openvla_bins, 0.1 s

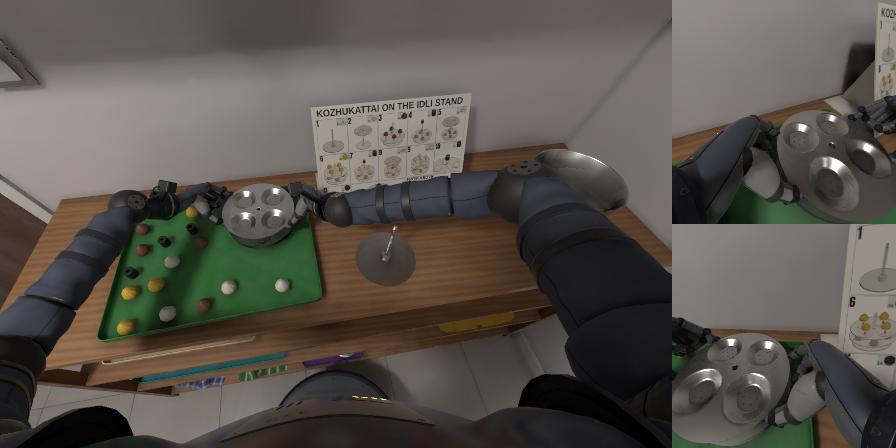R -123 -36 732, -64 44 63, 1 -82 57, 53, tips 14 1 125, 15 93 126, 6 44 74, -10 41 66, -21 39 59. L -292 -39 733, 64 45 63, -1 82 -57, 53, tips 14 -1 124, 15 -92 126, 6 -44 74, -10 -40 66, -21 -39 60. Base. Head -3 55. Camera 641, 0 -57 -82

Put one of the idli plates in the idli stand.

128 127 127 128 128 128 137 128 128 128 128 128 128 128 128 128 128 128 128 128 128 128 128 128 127 128 128 128 136 128 128 128 128 128 128 128 128 128 128 128 128 128 128 128 128 128 128 128 128
